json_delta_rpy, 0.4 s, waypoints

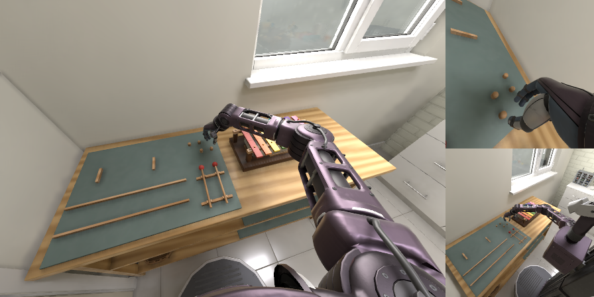R 624 -77 71, -1 0 -100, 84 55 0, 27, tips 12 19 104, 20 58 105, 5 59 106, -8 34 55, -18 33 50. Base. Head -13 47. Camera 129 -19 551, 66 -15 -74, -22 -97 0

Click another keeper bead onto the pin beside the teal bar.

{"arm": {"position": {"x": -0.8, "y": 1.5, "z": -47.1}, "rotation": {"roll": 0.1, "pitch": -0.1, "yaw": -0.1}, "thumb": {"thumb_x": 0.1, "thumb_y": -0.4, "thumb_z": 0.0}, "index": {"index_x": 0.0, "index_y": 0.7, "index_z": 0.0}, "middle": {"middle_x": 0.0, "middle_y": 0.1, "middle_z": 0.0}, "ring": {"ring_x": 0.0, "ring_y": 0.0, "ring_z": 0.1}, "little": {"little_x": 0.4, "little_y": -0.2, "little_z": -0.6}}, "base": {"forward": 0.1, "left": 0.0, "turn_left": 0.0}, "head": {"pan": 0.1, "tilt": 0.0}}
